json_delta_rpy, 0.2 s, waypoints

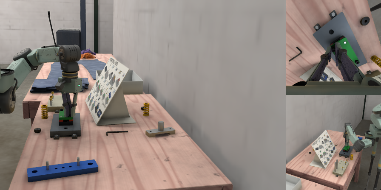R 494 -56 83, 0 0 -100, -54 84 0, 10. Base. Camera -3 -1259 497, 56 79 -25, 82 -58 4

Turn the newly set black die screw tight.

{"arm": {"position": {"x": 1.3, "y": 0.3, "z": 1.1}, "rotation": {"roll": 0.0, "pitch": -0.3, "yaw": -27.9}, "grip": 0.05}, "base": {"forward": 0.1, "left": 0.1, "turn_left": 0.0}}
